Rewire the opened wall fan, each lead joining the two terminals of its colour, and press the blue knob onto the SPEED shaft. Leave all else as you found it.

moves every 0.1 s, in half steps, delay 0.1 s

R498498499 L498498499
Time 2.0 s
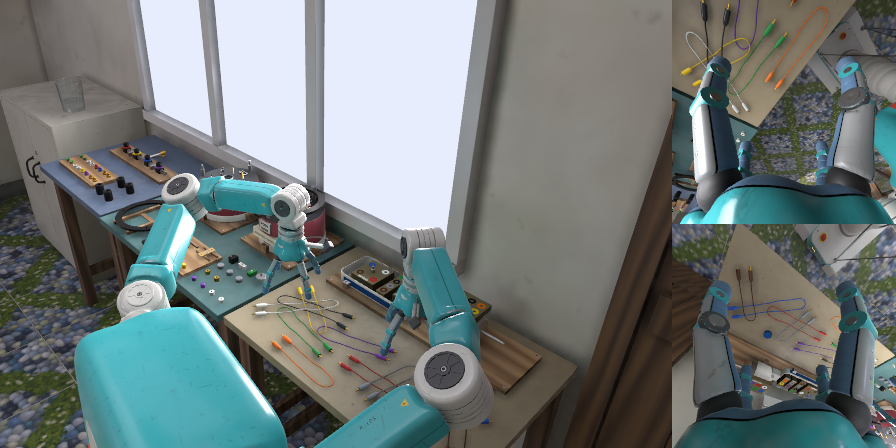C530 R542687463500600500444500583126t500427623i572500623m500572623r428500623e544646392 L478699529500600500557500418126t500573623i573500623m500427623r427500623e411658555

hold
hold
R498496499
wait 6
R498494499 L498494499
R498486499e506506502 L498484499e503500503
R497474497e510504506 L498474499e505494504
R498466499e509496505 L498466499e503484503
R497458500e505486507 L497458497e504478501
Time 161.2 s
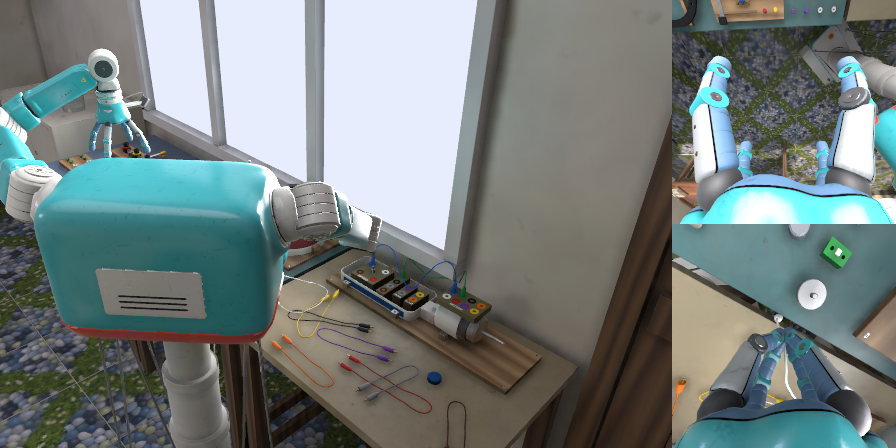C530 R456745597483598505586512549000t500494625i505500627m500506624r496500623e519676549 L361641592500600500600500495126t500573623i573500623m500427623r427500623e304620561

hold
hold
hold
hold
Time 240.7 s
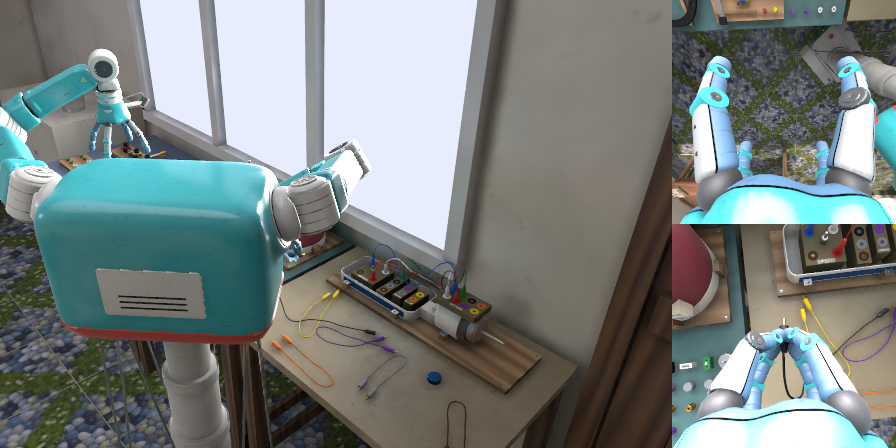C530 R476723590549576543505547412007t500494624i506500625m500515622r486500622e509643567 L361641592500600500600500495126t500573623i573500623m500427623r427500623e304620561

R527592545505470494500
R534590543504478495500
R538582538503486497500
R533570532
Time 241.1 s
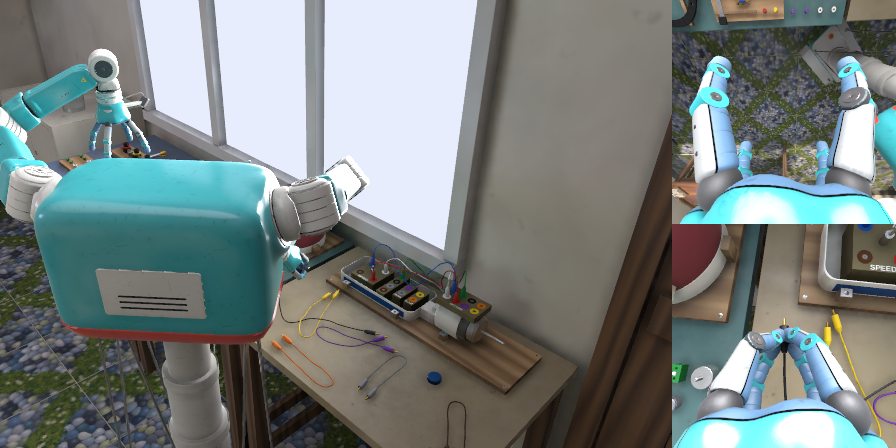C530 R482743600543572554523549416007t500494624i506500625m500515622r486500622e509653565 L361641592500600500600500495126t500573623i573500623m500427623r427500623e304620561

R525556527
R517536517
R509520511
R505508504
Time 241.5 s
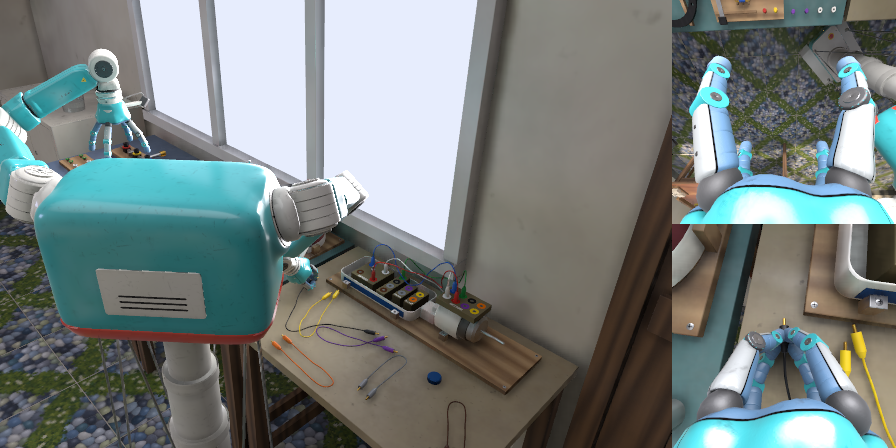C530 R487754605543572555525549416007t500494624i506500625m500515622r486500622e508660563 L361641592500600500600500495126t500573623i573500623m500427623r427500623e304620561

hold
hold
hold
hold
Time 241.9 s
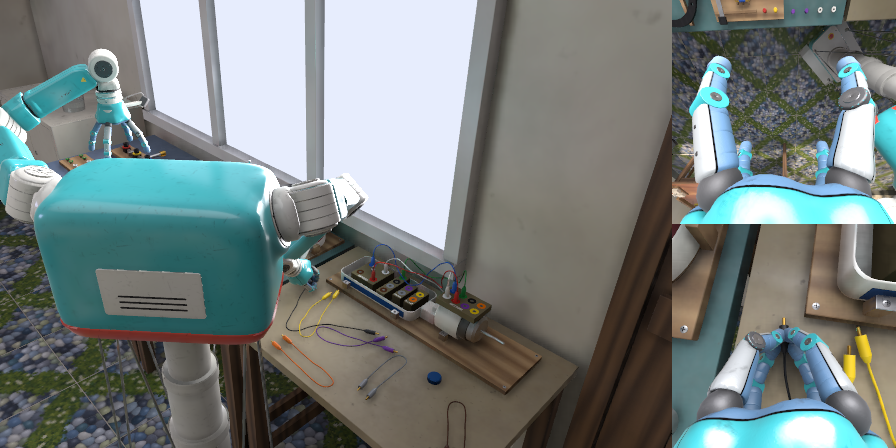C530 R488755605543572555525549416007t500494624i506500625m500515622r486500622e508660562 L361641592500600500600500495126t500573623i573500623m500427623r427500623e304620561

hold
hold
hold
hold
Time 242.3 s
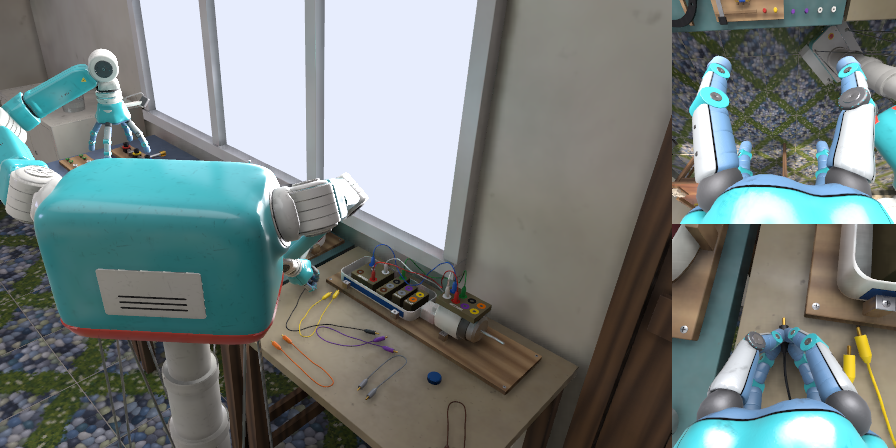C530 R488755605543572555525549416007t500494624i506500625m500515622r486500622e508660563 L361641592500600500600500495126t500573623i573500623m500427623r427500623e304620561

hold
hold
hold
hold
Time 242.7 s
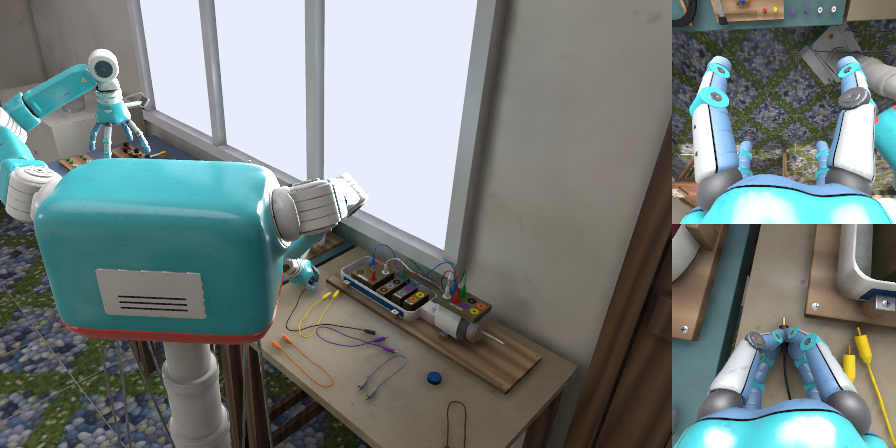C530 R488755605543572555525549416007t500494624i506500625m500515622r486500622e508660563 L361641592500600500600500495126t500573623i573500623m500427623r427500623e304620561

hold
hold
hold
hold
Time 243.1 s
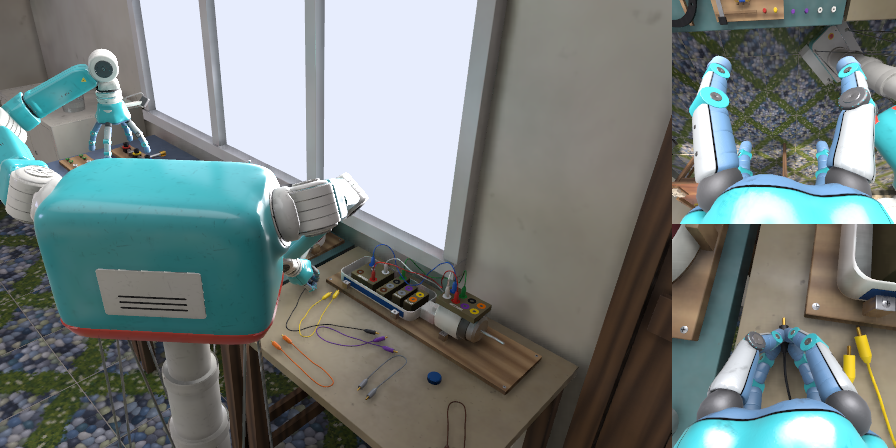C530 R488755605543572555525549416007t500494624i506500625m500515622r486500622e508660563 L361641592500600500600500495126t500573623i573500623m500427623r427500623e304620561

hold
hold
hold
hold
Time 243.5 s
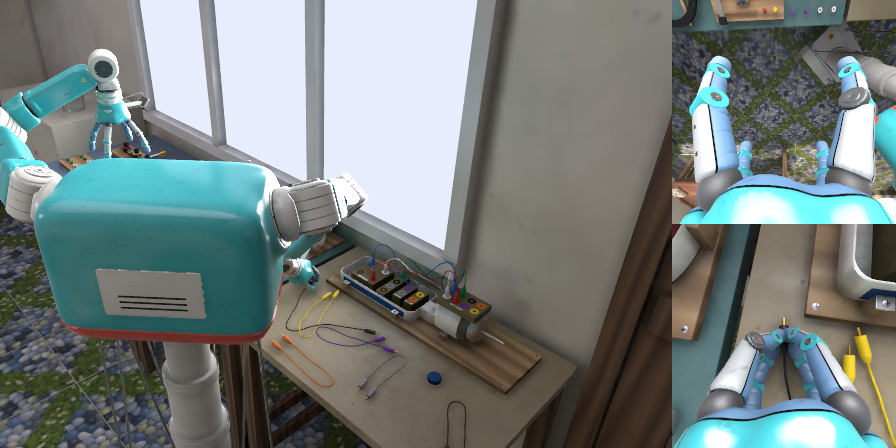C530 R488755605543572555525549416007t500494624i506500625m500515622r486500622e508660563 L361641592500600500600500495126t500573623i573500623m500427623r427500623e304620561

hold
Ri488500493
Rt500503498i494500497m500498499r503500499
Rt500499500i501500500m500501500r499500500
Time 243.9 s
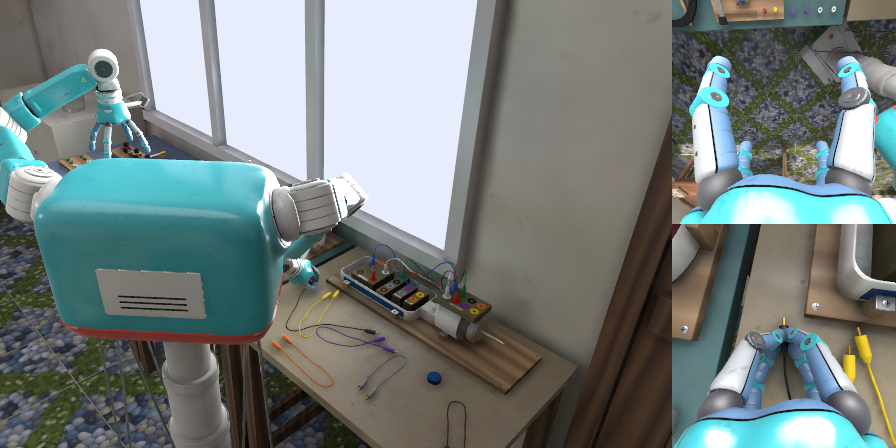C530 R488755605543572555525549416007t500494624i506500625m500515622r486500622e508660563 L361641592500600500600500495126t500573623i573500623m500427623r427500623e304620561

Rt500498500i502500500m500502500r498500500
Rt500497500i503500500m500503500r497500500
Rt500497500i503500499m500504500r496500500
Rt500489499i512500498m500509500r491500500
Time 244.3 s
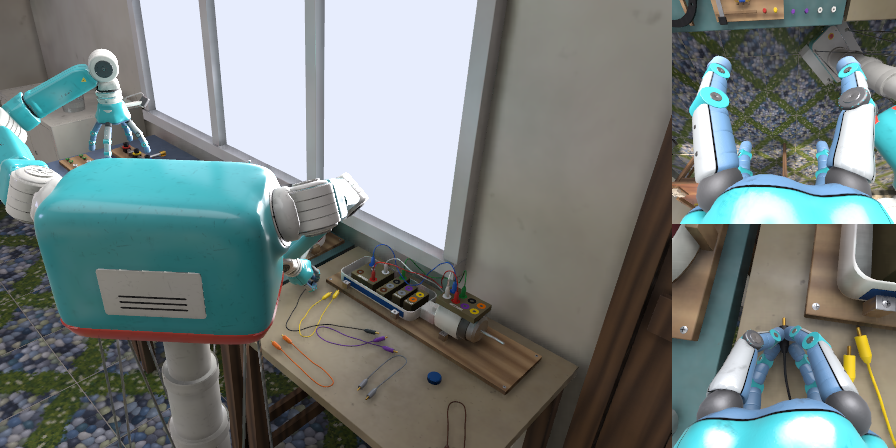C530 R488755605543572555525549416012t500491624i509500625m500517622r484500622e508660562 L361641592500600500600500495126t500573623i573500623m500427623r427500623e304620561

Rt500487499i514500498m500511501r490500500
Ri511500499m500512501r490500501
Rt500495500m500512502r490500502
Rm500512502r490500502
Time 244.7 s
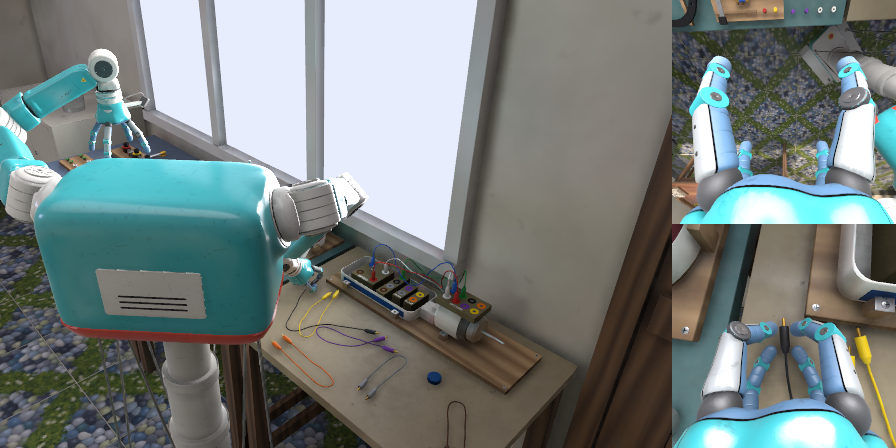C530 R488754606543572555525549417031t500479623i521500623m500523621r477500621e508660563 L361641592500600500600500495126t500573623i573500623m500427623r427500623e304620561

Rm500512503r490500502
R498500496m500512503r490500502
Rm500513503
Rr491500502
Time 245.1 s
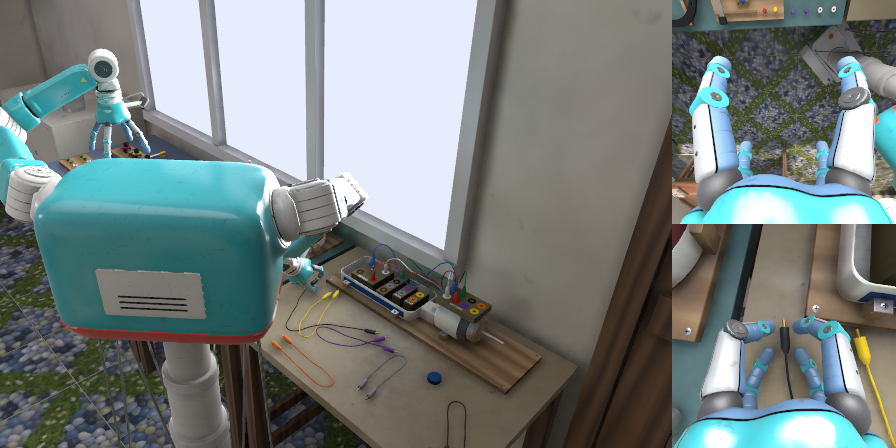C530 R488754606543572555525549417035t500478623i522500623m500527622r473500622e508659563 L361641592500600500600500495126t500573623i573500623m500427623r427500623e304620561

Rm500512503
Rm500512503r493500503
hold
Rm500512503
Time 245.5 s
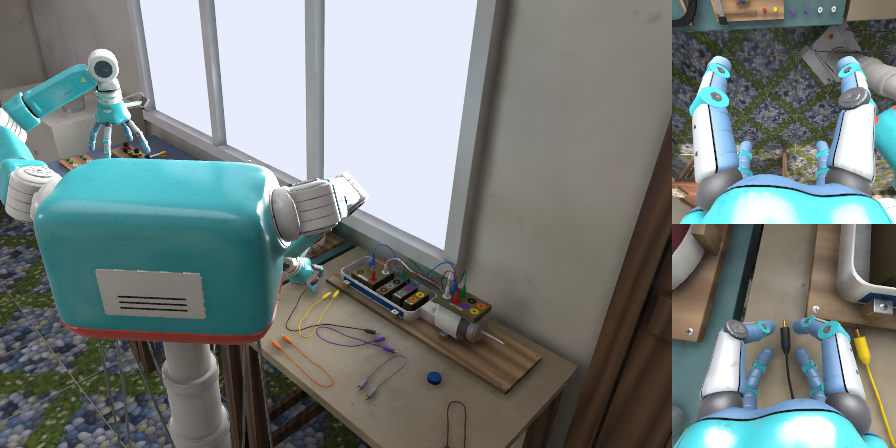C530 R487753606543572555525549417037t500478623i522500623m500529623r471500623e508659563 L361641592500600500600500495126t500573623i573500623m500427623r427500623e304620561

hold
R502504494m500512502
R502494494
R504482490
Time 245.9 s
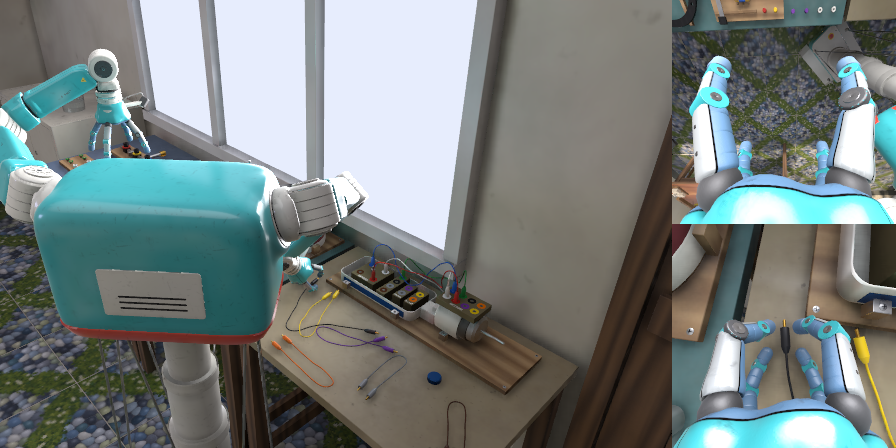C530 R487753606543572555525549417038t500478623i522500623m500530624r471500624e509658563 L361641592500600500600500495126t500573623i573500623m500427623r427500623e304620561

R518468470501504498500r497500500
R534458445503508500500m500499500r506500499e536466502
R543468429503508500500m500490499r510500498e541476496
R543486426501508498500m500486499r511500499
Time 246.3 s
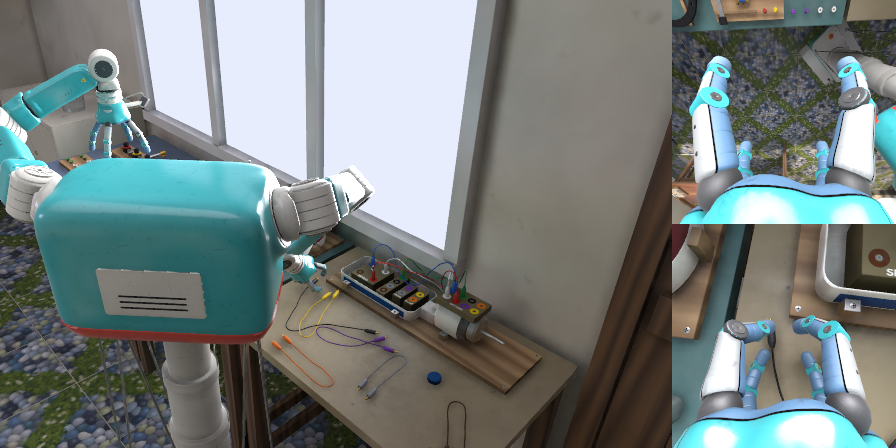C530 R492747598544571554522550416047t500478623i522500623m500539625r469500624e516653563 L361641592500600500600500495126t500573623i573500623m500427623r427500623e304620561

R532506445501506498500m500486499r508500499
R518514470m500489499
R506512487
Rm500497499
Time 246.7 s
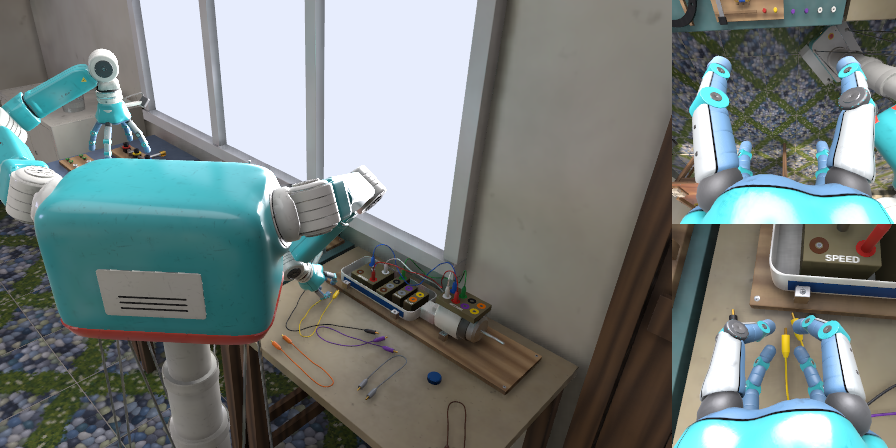C530 R498748588547571553520550416032t500478623i522500623m500524624r478500623e519655561 L361641592500600500600500495126t500573623i573500623m500427623r427500623e304620562

hold
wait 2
R499506502
R499516502
R498526499
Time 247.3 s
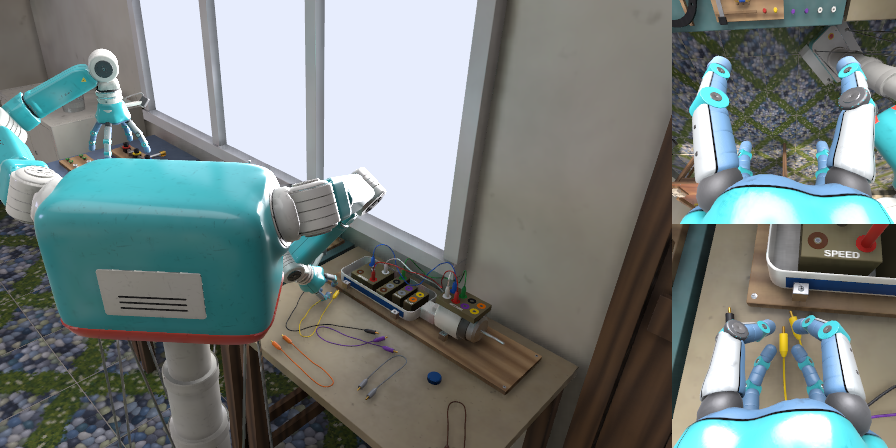C530 R498750588547571553520550416030t500478623i522500623m500522623r478500623e518657561 L361641592500600500600500495126t500573623i573500623m500427623r427500623e304620562

R498532499500498500500
R497526500
R498516499
Rt500505500i495500500m500498501r503500501
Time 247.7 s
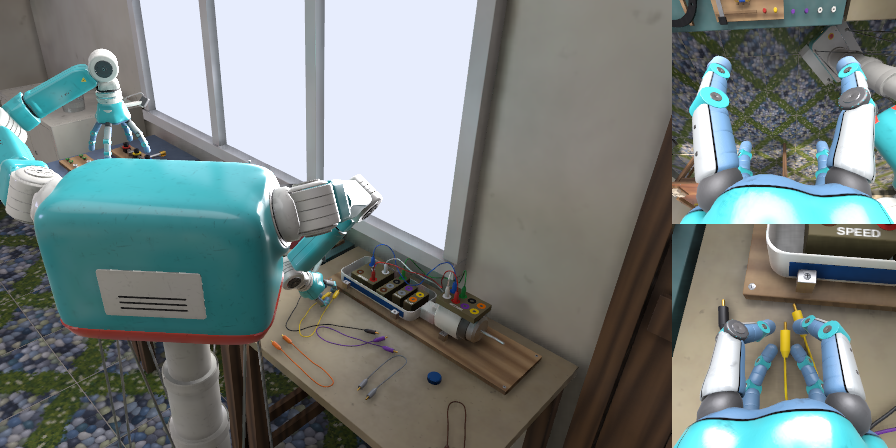C530 R497755588547570554521551416027t500478623i522500623m500518621r482500622e517660560 L361641592500600500600500495126t500573623i573500623m500427623r427500623e304620561

R503510497
Rt500505500i495500500m500505502r496500502
Rt500505500i494500500
Rt500505500i495500500m500506502
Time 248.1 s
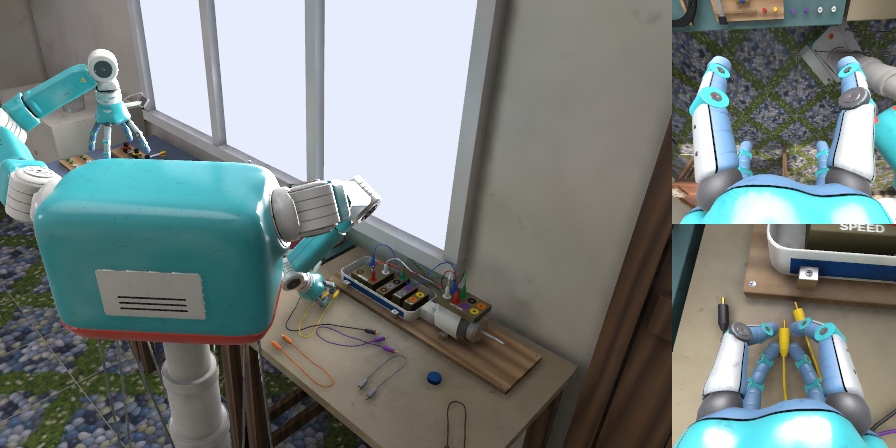C530 R497755588546570554521551416018t500483623i517500623m500516621r485500621e517660560 L361641592500600500600500495126t500573623i573500623m500427623r427500623e304620561

Rt500505500i494500500
R503508497t500505500i494500500
Rt500505500i494500500
Rt500505500i494500500
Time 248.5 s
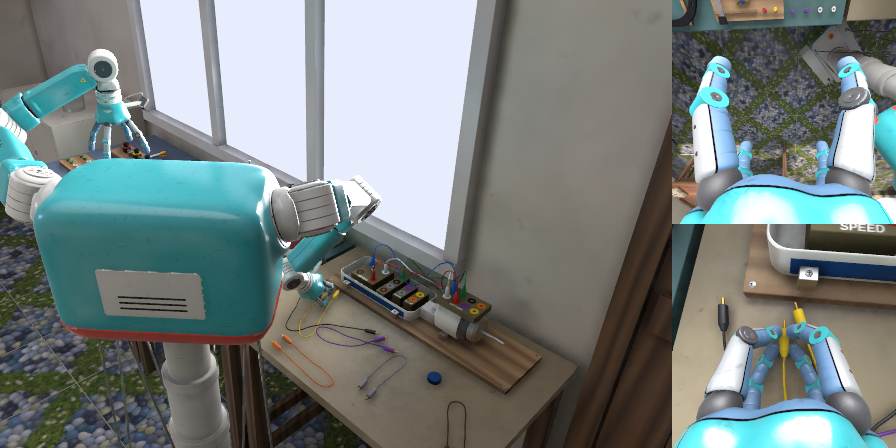C530 R497755588546570554521551416012t500489623i511500624m500516620r485500621e517660560 L361641592500600500600500495126t500573623i573500623m500427623r427500623e304620561

Rt500505499i494500499
Rt500506499i494500499
Rt500513492i480500487m500487495r514500494
Rt500524481i466500469m500472481r529500480
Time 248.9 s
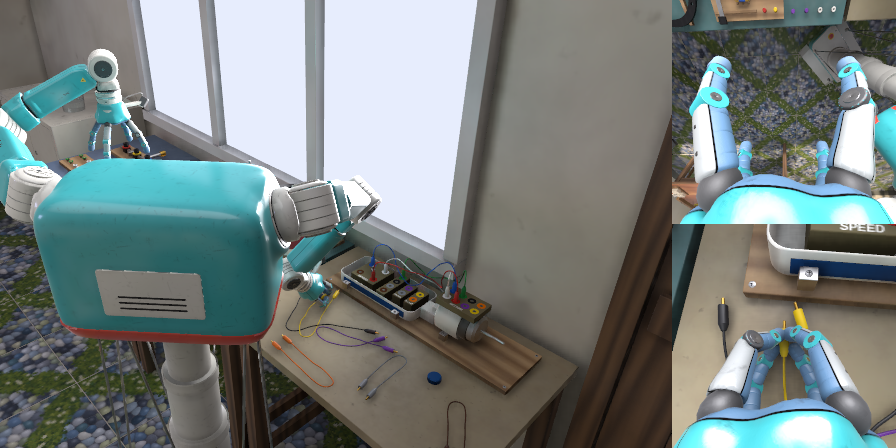C530 R497755588547570554521551416008t500494624i508500624m500516620r485500621e517660560 L361641592500600500600500495126t500573623i573500623m500427623r427500623e304620561

Rt500530470i459500451m500463466r538500465
Rt500528472i460500452m500465467
Rr536500466
Rt500526475i461500453
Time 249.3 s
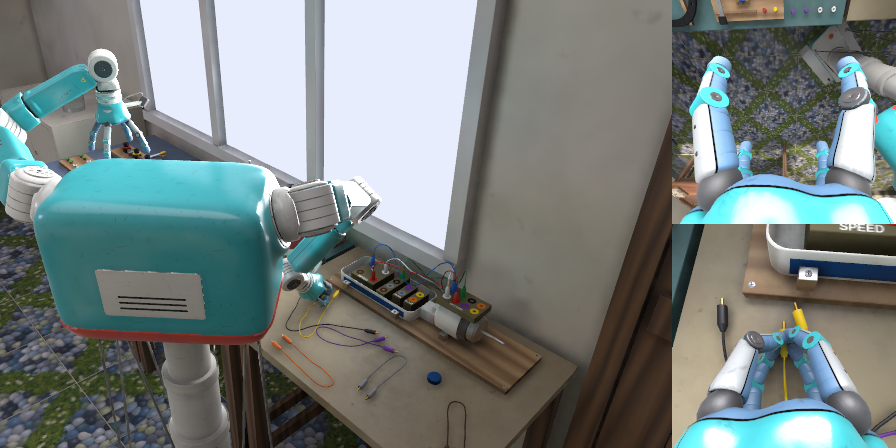C530 R497755588547570554521551416002t500497620i506500623m500513620r487500620e517661560 L361641592500600500600500495126t500573623i573500623m500427623r427500623e304620561

hold
hold
R500494494
R498478493
R493446486497504503500i461500454
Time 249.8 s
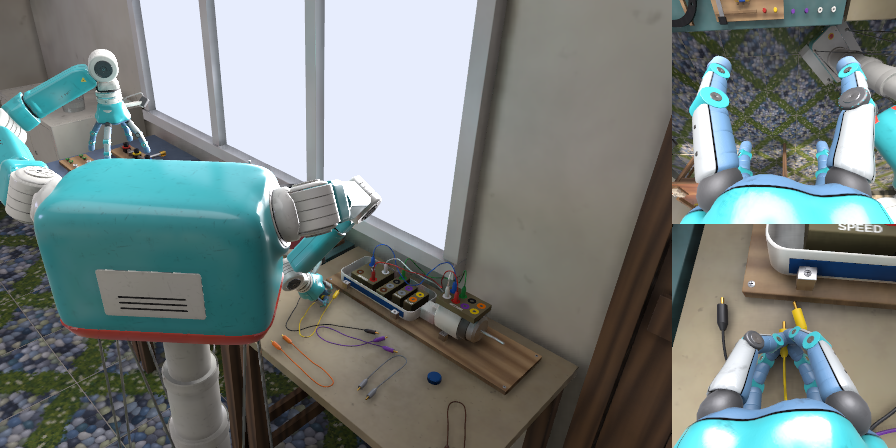C530 R497754588546570554521550416002t500498620i505500622m500513620r487500620e517659560 L361641592500600500600500495126t500573623i573500623m500427623r427500623e304620562

R488418477497510503500t500521482i465500464m500469475r531500474
R485404466496522507500t500518486i469500471m500474481r527500480
R484402454494534513500t500520483i466500466m500470477r530500476
R483404446493544515500t500523480i463500461m500467472r533500471
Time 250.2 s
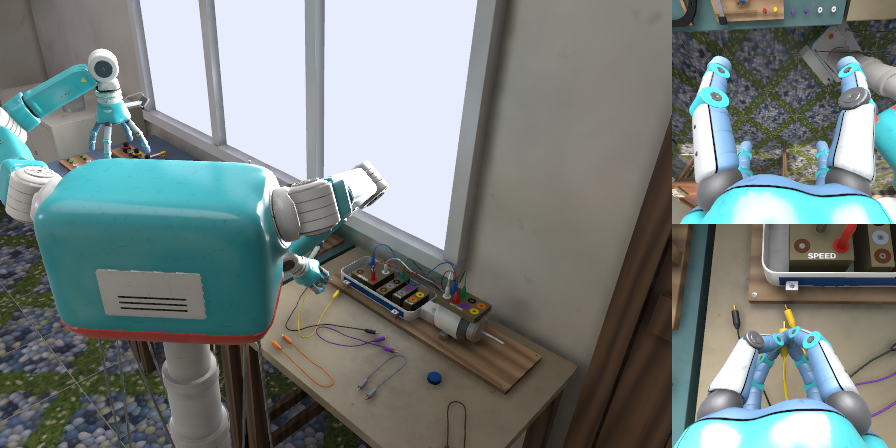C530 R494736581549575544504548413002t500498620i506500623m500513620r487500620e522648562 L361641592500600500600500495126t500573623i573500623m500427623r427500623e304620562

R483408437493550515500t500525476i461500454m500465467r536500466
R482414432492556512500
R483420427492560509500e500466506
R488432419492562506500e488450514
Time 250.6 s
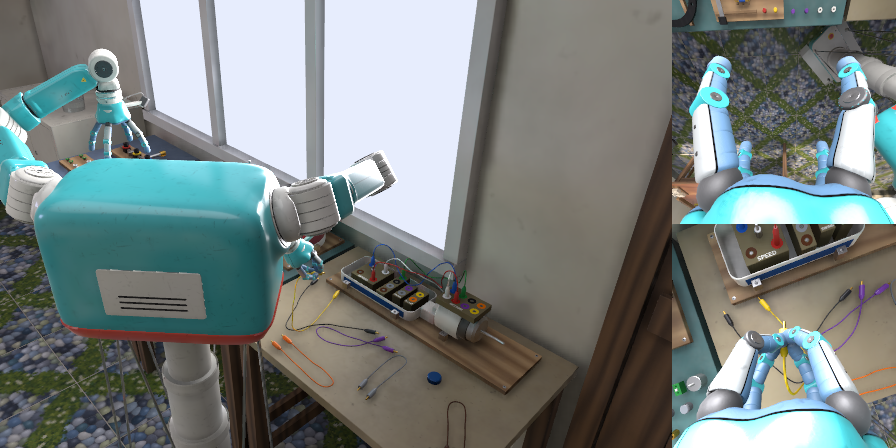C530 R490718566554582519465542416002t500498620i506500622m500513620r487500620e526641562 L361641592500600500600500495126t500573623i573500623m500427623r427500623e304620561

R495446411493564505500e492456509
R507476403493566499500e508496497
R520506401493566496500e522528484
R530538407492564493500t500523479i463500459m500467470r534500469
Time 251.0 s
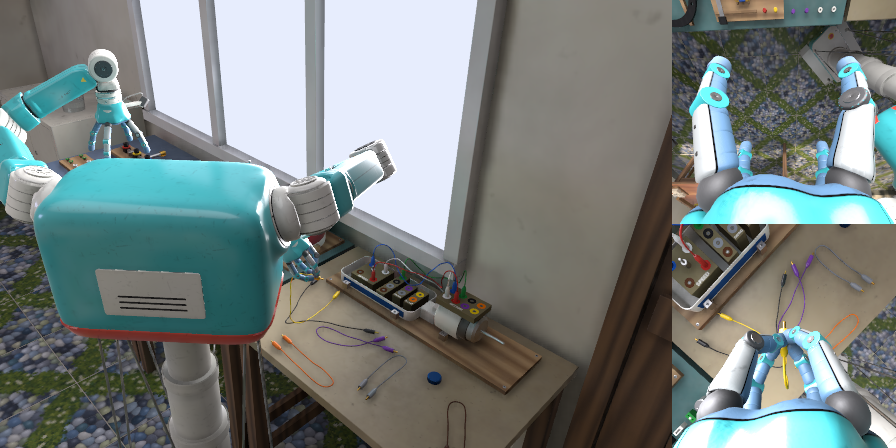C530 R491712546556582489430539440002t500498620i506500622m500513620r487500620e527639561 L361641592500600500600500495126t500573623i573500623m500427623r427500623e304620561

R535558419492562491500t500519485i467500469m500472479r528500478
R539570428492558488500t500518486i469500471m500474481r527500480
R539576433493554486500
R540580439495548485500
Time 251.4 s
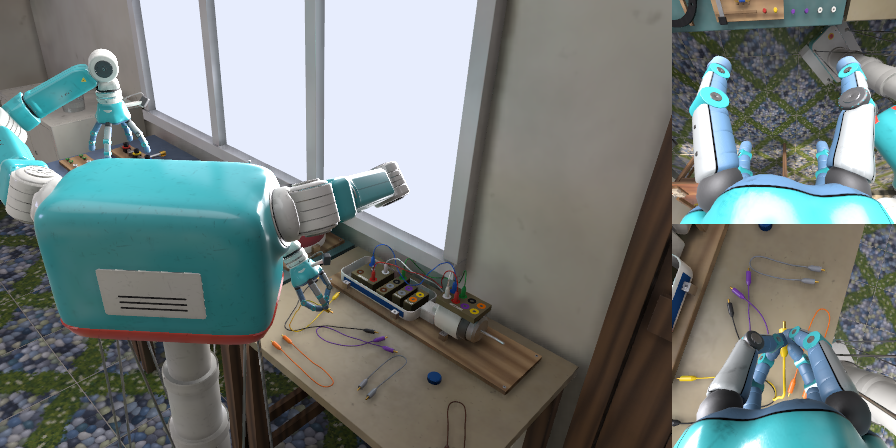C530 R499727529551576461414543472002t500498620i506500623m500513620r487500620e535651553 L361641592500600500600500495126t500573623i573500623m500427623r427500623e304620561

R540582445495540485500
R539586452496526489500
R538584459497514495500e515554458
R533572465t500519484i467500468m500472478r529500477
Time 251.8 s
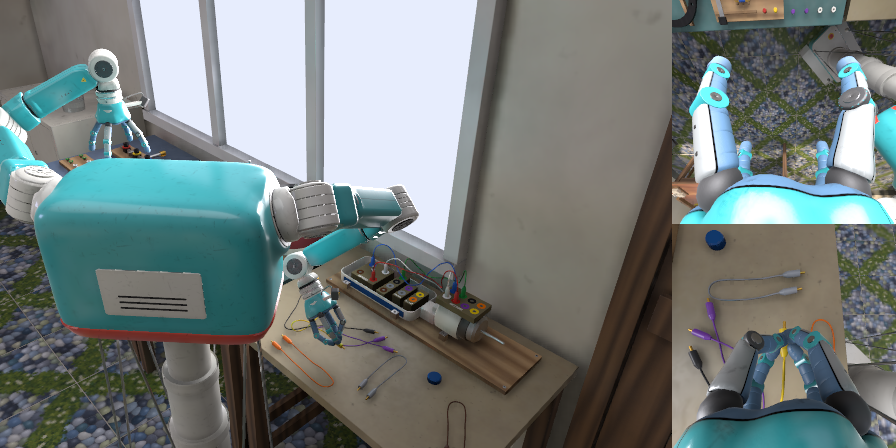C530 R508745518548570448414550489002t500498620i506500623m500513620r487500620e539663545 L361641592500600500600500495126t500573623i573500623m500427623r427500623e304620561

R528558471t500519485i467500470m500473479r528500479
R517540480t500518486i468500471m500474481r527500480
R509522489
R504508495
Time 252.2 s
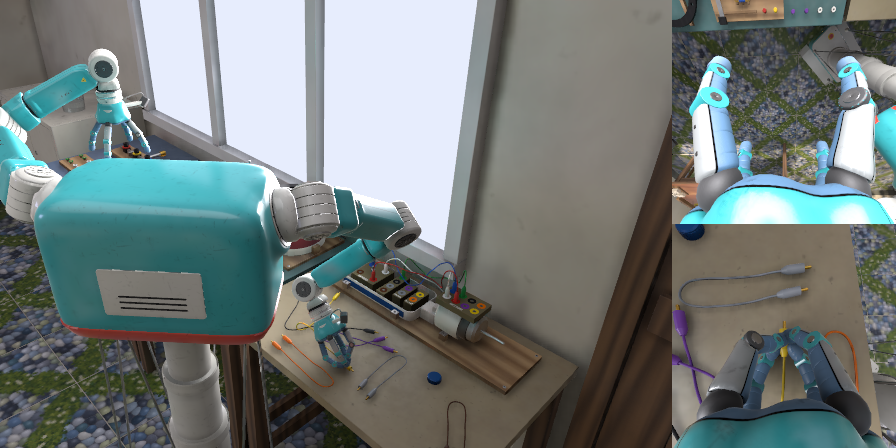C530 R512754514548570447414550489002t500498620i506500623m500513620r487500620e540668541 L361641592500600500600500495126t500573623i573500623m500427623r427500623e304620561

hold
hold
hold
hold
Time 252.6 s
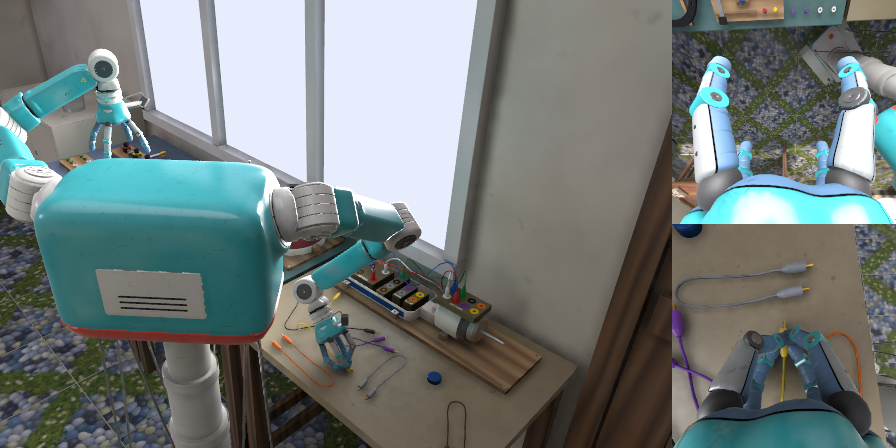C530 R512755514548570448414550489002t500498620i506500623m500513620r487500620e540668540 L361641592500600500600500495126t500573623i573500623m500427623r427500623e304620561

hold
hold
hold
hold
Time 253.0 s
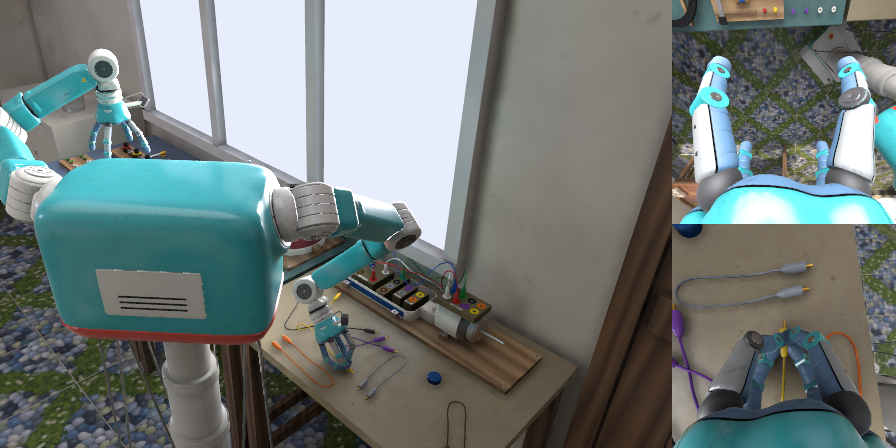C530 R512755514548570448414550489002t500498620i506500623m500513620r487500620e540668540 L361641592500600500600500495126t500573623i573500623m500427623r427500623e304620561

hold
hold
hold
hold
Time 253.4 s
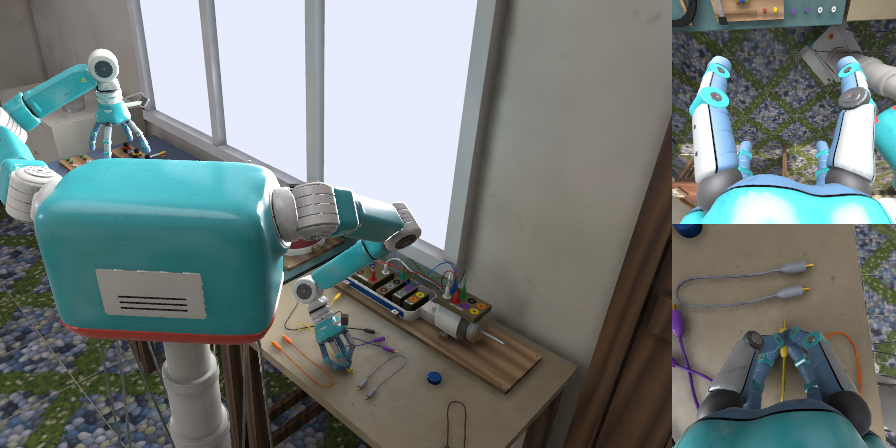C530 R512755514548571448414550489002t500498620i506500623m500513620r487500620e540668540 L361641592500600500600500495126t500573623i573500623m500427623r427500623e304620561

hold
hold
hold
hold
